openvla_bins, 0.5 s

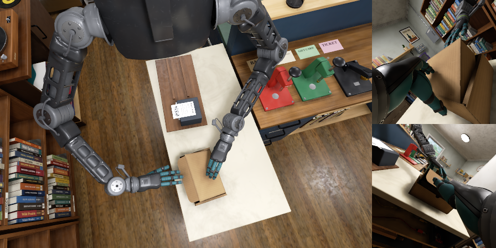R -107 254 968, 41 28 87, 90 -29 -33, 30, tips 55 104 75, 27 143 97, 4 153 102, -18 145 97. L 123 191 970, -13 76 64, 41 -55 73, 96, tips 15 12 123, 21 -100 126, 4 -106 125, -13 -107 122. Camera 1065, -2 -34 -94

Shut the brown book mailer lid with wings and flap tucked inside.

146 119 148 132 127 129 79 128 128 128 128 128 128 128 128 128 128 128 128 129 131 128 128 123 127 255 128 128 128 128 128 128 128 128 128 128 128 128
